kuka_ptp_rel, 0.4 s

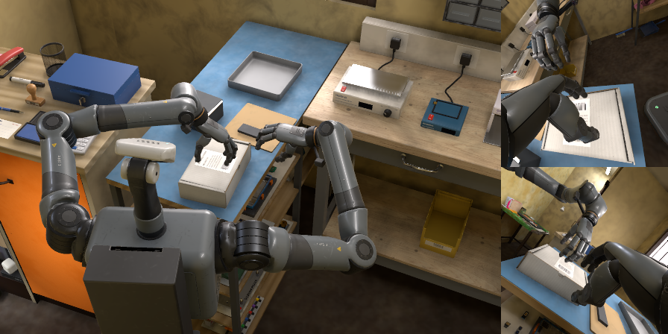R joints 14 63 9 107 127 -72 -52, 522 -251 1017, 16 55 -82, 22 79 57, 54, tips 17 12 124, 27 82 125, 6 82 125, -16 81 121. L joints 97 44 -75 103 108 -64 0, 495 -82 1006, -12 18 -98, -18 96 20, 75, tips 17 -5 123, 27 -89 125, 6 -102 124, -16 -90 121. Torso joints 583. Base. Camera -854 -300 2282, 72 6 -69, 6 -100 -2

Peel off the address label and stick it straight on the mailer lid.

R: PTP_REL {A1 0.01, A2 -0.02, A3 0.05, A4 -0.18, A5 0.07, A6 -0.12, A7 -0.10}
R: GRIP(70.4)
R: SET_thumb({thumb_x 0.0, thumb_y -2.1, thumb_z 0.0})
R: SET_index({index_x 0.2, index_y 2.1, index_z 0.0})
R: SET_middle({middle_x 0.0, middle_y 2.1, middle_z 0.0})
R: SET_ring({ring_x -0.7, ring_y 2.7, ring_z 0.0})
L: PTP_REL {A1 -1.12, A2 13.99, A3 3.42, A4 7.71, A5 6.07, A6 -3.81, A7 -5.29}
L: GRIP(70.4)
L: SET_middle({middle_x 0.0, middle_y 5.4, middle_z 0.3})
